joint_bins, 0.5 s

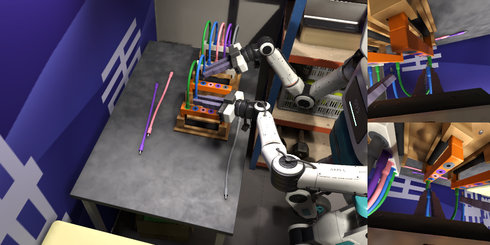R joints 23 13 13 114 28 -80 -13, 615 -316 184, 86 15 -48, -17 99 0, 13. L joints 82 -1 -103 82 2 -61 98, 636 -161 179, 90 -36 -24, 37 93 0, 13. Torso joints 301. Base. Camera 582 736 1120, 8 -63 -77, -99 -12 0

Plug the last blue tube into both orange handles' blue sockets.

126 127 128 127 127 130 127 1 127 128 128 126 126 129 128 1 128 128 128 128
